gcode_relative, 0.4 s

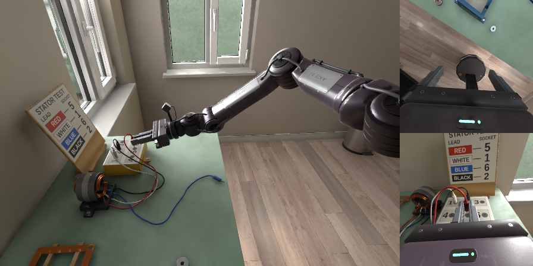R 458 -762 88, 92 -34 -21, -35 -94 0, 10. L 466 120 280, 0 0 -100, 0 -100 0, 110. Base. Camera 549 -98 534, -39 -74 -56, -88 47 -1

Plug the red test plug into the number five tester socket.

T1 G91 G1 X0.2 Y0.0 Z-9.2 A0.0 B0.0 C0.0 S0.2
